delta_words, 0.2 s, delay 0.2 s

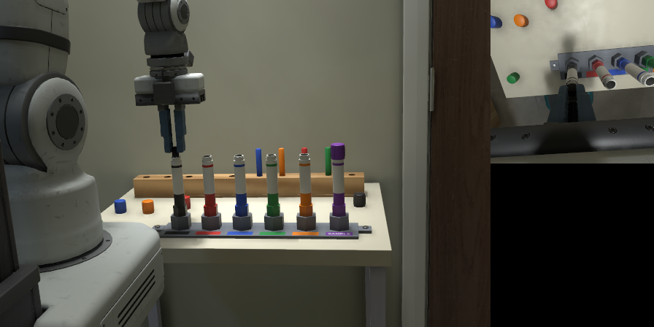R -133 196 1018, 0 100 0, 99 0 -17, 11. Base. Camera 353, -1 23 97, 100 5 0

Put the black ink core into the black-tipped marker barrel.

R down 7 tipaway 0 close 3 B500500500
